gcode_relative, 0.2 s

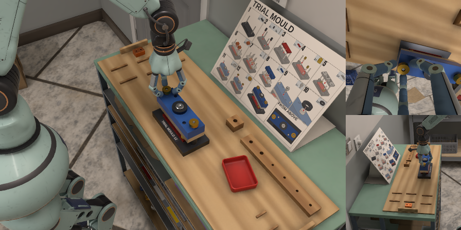R 334 -266 126, 1 0 -100, -61 -79 0, 33, tips 0 -24 146, 22 12 147, -22 12 146. Base. Camera -225 -749 848, 51 42 -75, 62 -79 -2

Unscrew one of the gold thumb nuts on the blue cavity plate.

G91 G1 X0.0 Y0.0 Z0.0 A0.0 B0.2 C-25.9 S33.6
